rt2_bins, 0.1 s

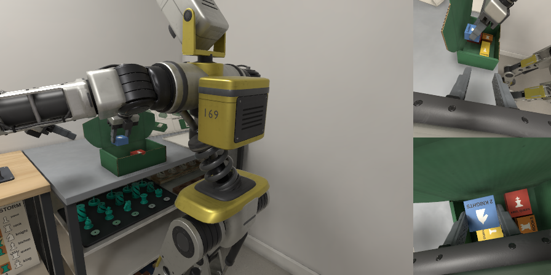R 478 43 919, 42 0 -91, -1 -100 0, 49. L 438 245 982, 0 -82 -57, -100 0 0, 40. Base. Camera -428 494 1217, 65 -71 -29, -73 -68 3

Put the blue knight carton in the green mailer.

0 128 128 113 128 128 128 163 128 128 128 128 128 128 163 128 128 128
